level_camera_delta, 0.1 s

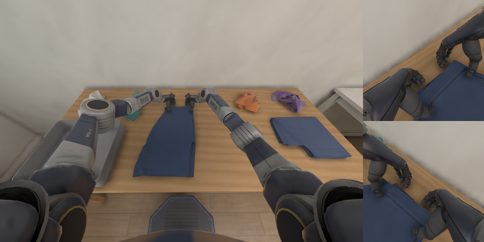R 50 616 606, -25 97 -6, -26 0 96, 65, tips 15 7 124, 21 87 126, 4 87 125, -13 87 122, -27 88 109. L -67 616 607, 25 97 -6, -25 1 -97, 65, tips 15 -7 124, 21 -86 125, 4 -87 125, -12 -87 121, -28 -88 110. Base. Head 0 52. Camera 1434, 0 79 62, 100 0 0

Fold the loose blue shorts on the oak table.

R501502498499500500484t500516500i500494500m500496500r500494500l500496500 L500502497499500500484t500485499i500507500m500504500r500506500l500505500 B500500500 E501500
